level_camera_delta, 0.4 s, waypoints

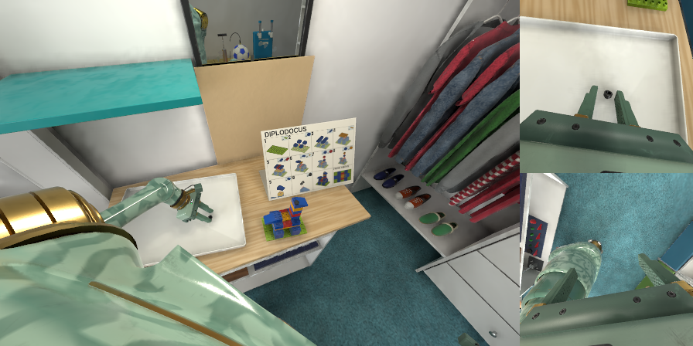R 387 650 -75, 0 100 0, 86 0 -51, 110. L -205 623 348, 55 84 3, 3 1 -100, 32. Base. Head 31 47. Camera 645, 0 73 68, 100 0 0

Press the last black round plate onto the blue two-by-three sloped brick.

R500500500 L502502499500505499497 B500500500 E499500
